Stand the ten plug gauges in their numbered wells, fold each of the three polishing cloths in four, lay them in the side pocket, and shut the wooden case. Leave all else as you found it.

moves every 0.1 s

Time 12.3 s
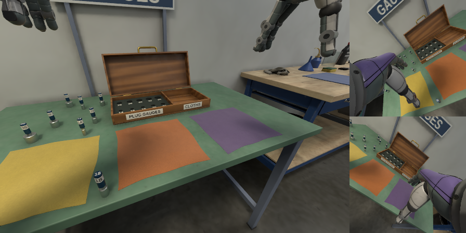C530 R549505321500600500457500590096t515488623i521606624m504606625r487607622e609498261 L450495303500600500543500410096t515512623i521394624m504394625r487393622e414490240 E475529

hold
E510499
E534497
E568495
E600493
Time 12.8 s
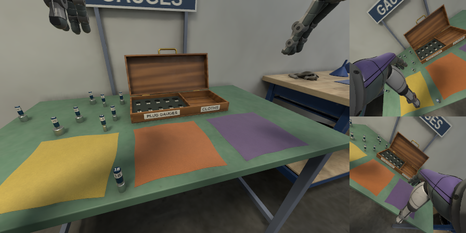C529 R565505311500600500473500596096t515488623i521606624m504606625r487607622e614498242 L464496310500600500527500404096t515512623i521394624m504394625r487393622e418490254 E485528

E618492
E618491
E601492
E568495
hold
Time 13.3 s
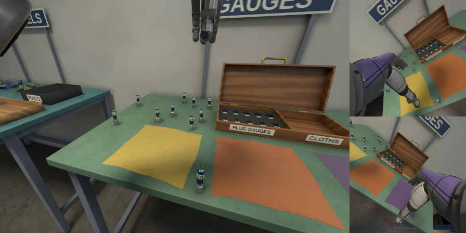C527 R600506264500600500525500597096t515488623i521606624m504606625r487607622e607499180 L513497315500600500475500403096t515512623i521394624m504394625r487393622e444491290 E516526

hold
hold
hold
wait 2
L500505499t500499500i500501500m500501500r500501500
L500511498t500494501i500506501m500507500r500507500
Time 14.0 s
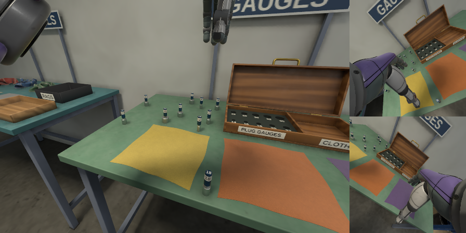C527 R601506261500600500528500596096t515488623i521606624m504606625r487607622e605500177 L515497315500600500472500404096t515512623i521395624m504394625r487393622e446491292 E517526

L500518497t500489501i500511501m500512500r500512500
L500523497t500485501i500514501m500512500r500512500
L501531495t500487500i500512500m500512500r500512500
L501537494t500488500i500511500m500512500r500512500
L500542493t500487500i500511500m500512500r500512500e491517509
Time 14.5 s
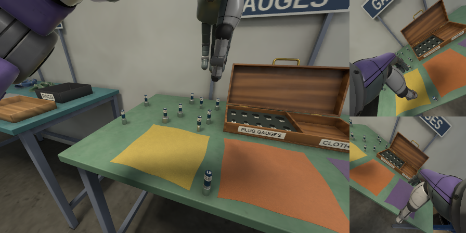C527 R601506261500600500528500596096t515488623i521606624m504606625r487607622e606500177 L516512312500600500472500404066t515493624i521413625m504412625r488412622e442499296 E517526

L500543493t500494500i500510500m500511500r500511500
L500543493t500496500i500505500m500505500r500505500
L501545493t500497500i500503500m500504500r500503500
L501544493t500501500i500501500m500501500
L501544493t500494499i500505499m500503499e496519507
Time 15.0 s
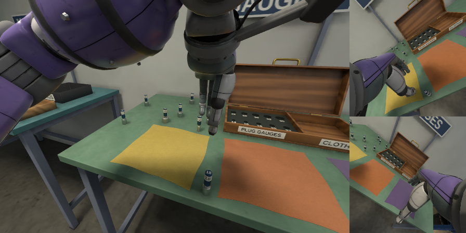C527 R601506261500600500528500596096t515488623i521606624m504606625r487607622e606500177 L516535308500600500472500404047t515485624i521423626m504423625r488422622e438509301 E517526

L500542493t500499500i500501500m500501500e496518506
L500538494t500494500i500503500m500502500e498516505
L500533495t500501500i500498500m500499500
L501526496m500499500
L501519496
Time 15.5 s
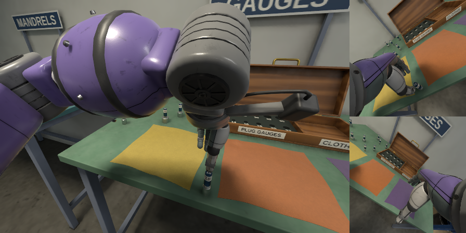C527 R601506261500600500528500596096t515488623i521606624m504606625r487607622e606500177 L516554305500600500472500404044t515482624i521424625m504423625r488422622e437518304 E517526

L500512498
L500506499
hold
L500500500
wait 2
L500503500
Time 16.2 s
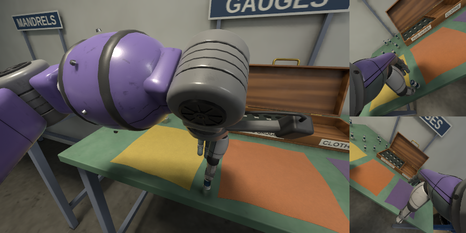C527 R601506261500600500528500596096t515488623i521606624m504606625r487607622e606500177 L516558305500600500472500404045t515483624i521423625m504423625r488422622e438519304 E517526

L500507500
L499513500
L499517500
L500518500
L500517500
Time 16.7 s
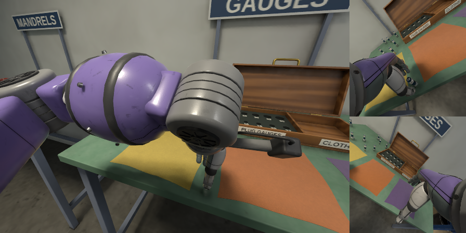C527 R601506261500600500528500596096t515488623i521606624m504606625r487607622e606500177 L516564305500600500472500404045t515483624i521423625m504423625r488422622e437524305 E517526

L500513500
L500509500
L500505500
hold
hold
Lt500497500i500502500m500502500r500503500
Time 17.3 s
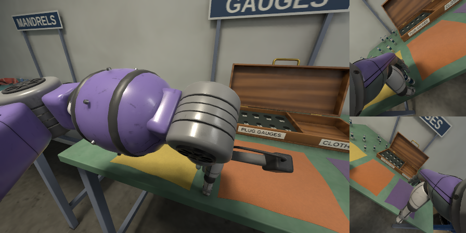C527 R601506261500600500528500596096t515488623i521606624m504606625r487607622e606500177 L516569305500600500472500404045t515483624i521423625m504423625r488422622e437526306 E517526

Lt500495500i500504500m500505500r500505500
Li500504500r500505500
Lt500496500i500504500m500505500r500505500
Lt500497500i500504500m500505500r500505500
Lt500497500i500504500m500505500r500505500
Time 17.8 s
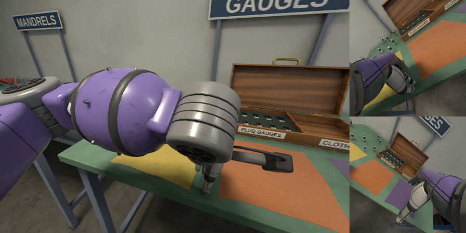C527 R601506261500600500528500596096t515488623i521606624m504606625r487607622e605500177 L516569305500600500472500404032t515477624i521430625m504431625r488430622e437526306 E517526

Lt500497500i500504500m500505500r500505500
Lt500497500i500504500m500505500r500505500
Lt500496500i500504500m500505500r500505500
Li500504500m500505500r500505500
Lt500496500i500504500m500505500r500505500
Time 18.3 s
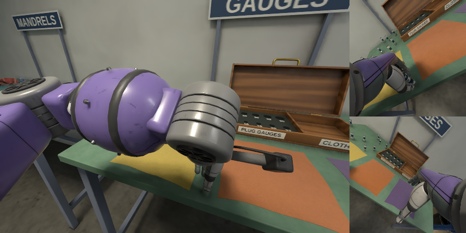C527 R601506261500600500528500596096t515488623i521606624m504606625r487607622e605500177 L516569305500600500472500404021t515473624i521436625m504439625r488438622e437526306 E517526

Lt500496500i500504500m500505500r500505500
Lt499496500i500504500m500505500r500505500
Lt499496500i500504500m500505500r500505500
Lt500496500i500504500m500505500r500505500
Lt500501500i500504500m500501500r500505500
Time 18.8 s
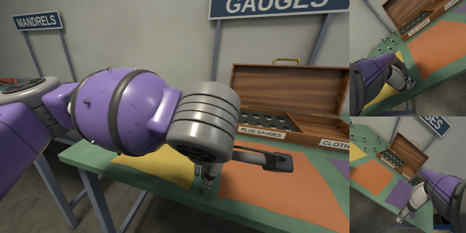C527 R601506261500600500528500596096t515488623i521606624m504606625r487607622e606500177 L516569305500600500472500404011t515469625i521441625m504445626r488446622e437526306 E517526

Lt500499500i500501500m500501500
Lt501491497i500503498m500503498
Lt501483495i500506498m500505498
Li500507498
Lt501487496i499508497
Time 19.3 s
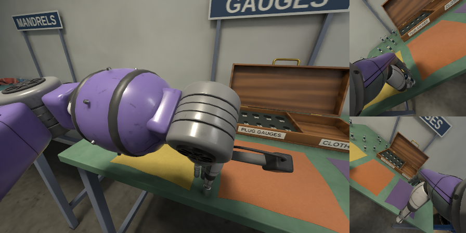C527 R601506261500600500528500596096t515488623i521606624m504606625r487607622e606500177 L516569305500600500472500404007t516465624i522441626m504446626r488449622e437526306 E517526

Li499509497m501505498
hold
Li499509497
hold
hold
R500498500 L500498500
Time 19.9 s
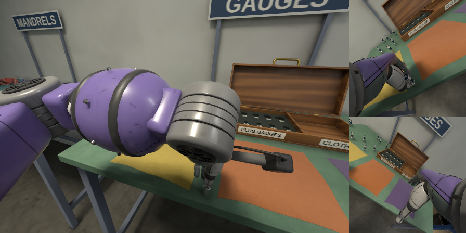C527 R601506261500600500528500596096t515488623i521606624m504606625r487607622e605500177 L516569305500600500472500404007t516466624i521441626m504446626r488449622e437526306 E517526

R500492499e500493500 L500492500e502507501
R499484498e500485499 L500483499e504510500
R499477499e499478498 L500476499501500500500e505507499
R500473500501500500500e497474499 L500473500t500488496i499510496m500505497e506502498
R500474500e497475499 L500474500t500486495i499511496e506498497
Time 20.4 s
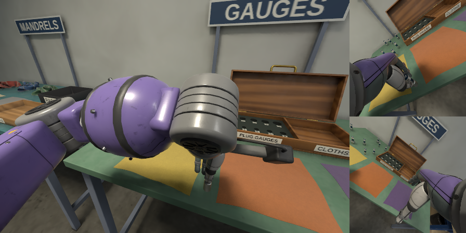C527 R601504263500600501528499596096t515488623i521606624m504606625r487607622e605500179 L517566307500600501472501404007t516466624i521442625m504446625r488449622e440537307 E517526

R500477500e498477499 L500478500t500484495m500506497e504496497
R500480500e499478499 L500480500e504495497
R500479500e498477499 L500479500t501482494i500512495e505495496
R501478500e498476500 L500478500t501483494e506496496
R501481501e499478500 L500481500e506499496
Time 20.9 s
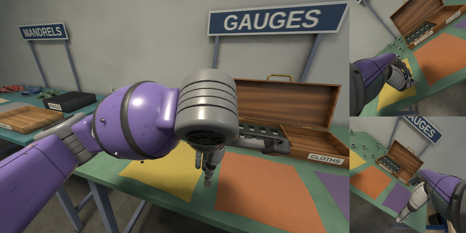C527 R602504265500600501528499596096t515488623i521606624m504606625r487607622e605497180 L517566309500600501472501404007t515465624i522442625m504446625r488449622e443545308 E517526

R500487501499500500500e501482499 L500487501e504499495
R500494501 L500495501499500500500
hold
L500500500
R500499500
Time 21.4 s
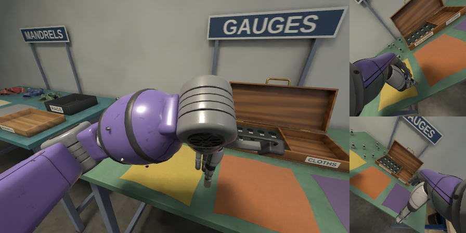C527 R602505267500600500528500596096t515488623i521606624m504606625r487607622e605498181 L517568310500600500472500404006t515465624i522442625m504446625r488449622e445550308 E517526

hold
hold
B505499500
B514496500
B525492500
B536488500
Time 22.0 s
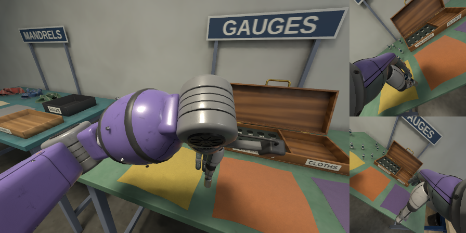C527 R602505267500600500528500596096t515488623i521606624m504606625r487607622e606498182 L518568310500600500472500404006t515465624i522442625m504446625r488449622e445550308 E517526

B544486499
B552483499
B558482499
B563480500
B565480500
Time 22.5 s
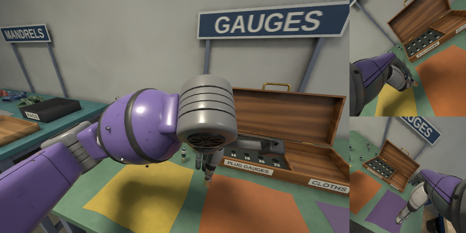C527 R602505267500600500528500596096t515488623i521606624m504606625r487607622e606498182 L518568310500600500472500404006t515465624i522442625m504446625r488449622e445550308 E517526

B564480500
B563480499
B559481499
B554483499
B547485500
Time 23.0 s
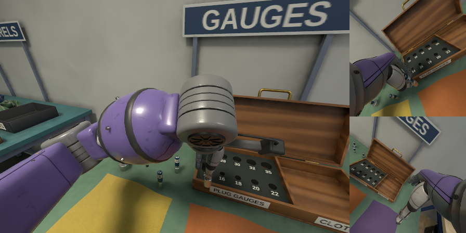C527 R602506267500600500528500596096t515488623i521606624m504606625r487607622e605497181 L517568310500600500472500404006t515465624i522442625m504446625r488449622e444550307 E517526

B539487500
B530490500
B519494500
hold
hold
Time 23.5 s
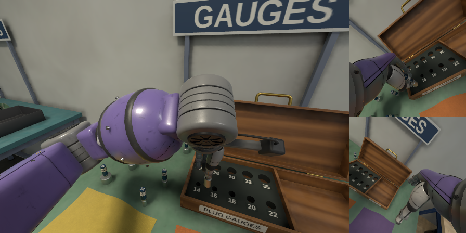C527 R602506267500600500528501596096t515488623i521606624m504606625r487607622e605497181 L517568310500600500472500404006t515465624i522442625m504446625r488449622e444550307 E517526

hold
hold
hold
hold
Lt502483494i498513495m501507496
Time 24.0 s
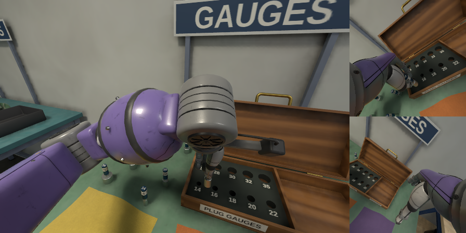C527 R602505267500600500528500596096t515488623i521606624m504606625r487607622e605498181 L517568310500600500472500404006t515465624i522442625m504446625r488449622e445550307 E517526

hold
hold
E500501
E494516
E484543
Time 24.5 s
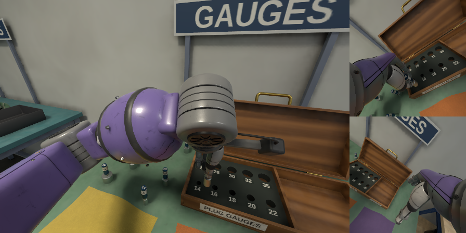C528 R602505267500600500528500596096t515488623i521606624m504606625r487607622e606497182 L517567310500600500472500404007t515465624i521442625m504446625r488449622e444550307 E517527

E473570
E468584
E472574
E483547
hold
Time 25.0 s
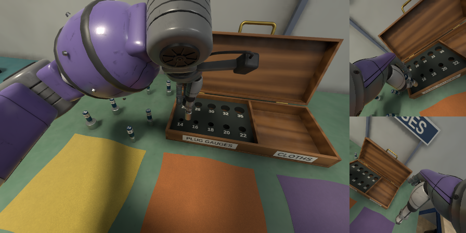C548 R595496284500600500514500599096t515488623i521606624m504606625r487607622e610488200 L505558315500600500486500401007t515465624i521442625m504446625r488449622e433541302 E509547

Lm500506497
hold
hold
hold
hold
L503501501
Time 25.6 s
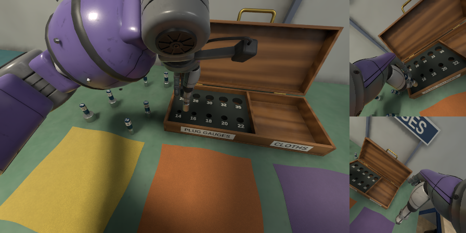C550 R595495285500600500513500599096t515488623i521606624m504606625r487607622e610488201 L504558315500600500486500401006t515465624i521442625m503446625r488449622e433540302 E509549

L507502503e501494502
L512503506e503488503
L515504508e505485503
L521506509e511483503
L525507511501500499500e513480503
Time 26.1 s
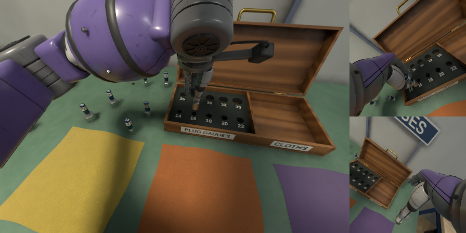C550 R595495285500600500513500599096t515488623i521606624m504606625r487607622e610488201 L513561319500600500486500401006t515465624i521442625m503446625r488449622e436534303 E509549

L526509513e513480503
L526512513e518487502
L522516511e517500501
L518519508501500499500e512508501
L510521505
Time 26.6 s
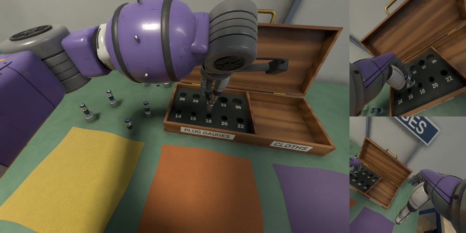C550 R595496285500600500513500599096t515488623i521606624m504606625r487607622e610487201 L524569325501600501487501401006t515465624i521442625m503446625r488449622e444530304 E509549

L505518503
L502513501
L501509500500500499500
L500504499
hold
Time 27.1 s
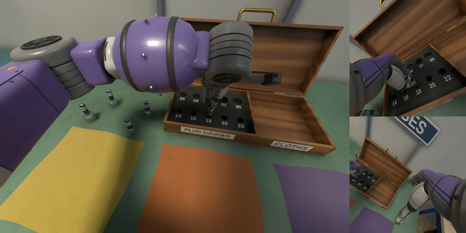C550 R595495285500600500514500599096t515488623i521606624m504606625r487607622e610487201 L525574326502600501487501401006t515465624i521442625m503446625r488449622e445534304 E509549

L500500500
hold
L500500500
L499501499
hold
L499502500
L500503500t500483494
